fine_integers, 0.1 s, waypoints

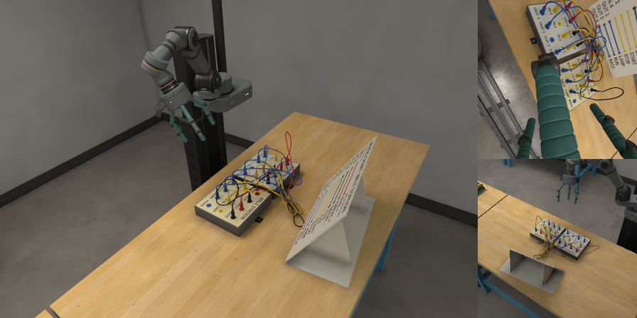R 379 -470 231, 42 18 -89, 80 39 46, 128. Base. Camera 1163 -1201 832, -53 64 -56, 79 61 -5
37866,-47022,23107,14989,23806,5574,12800,0,0,0

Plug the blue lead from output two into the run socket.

done
